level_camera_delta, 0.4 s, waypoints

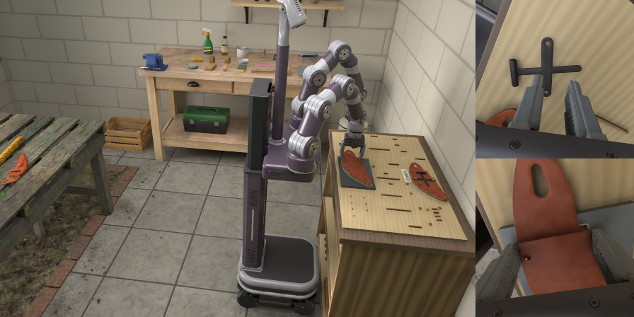R 584 1051 1710, 0 100 1, 99 0 -17, 85. L 634 1007 1905, 1 100 0, 98 -1 20, 28. Base. Camera 1097, 0 53 85, 100 -1 0

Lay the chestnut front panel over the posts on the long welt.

R500501500500500500509 L500500500 B500500500
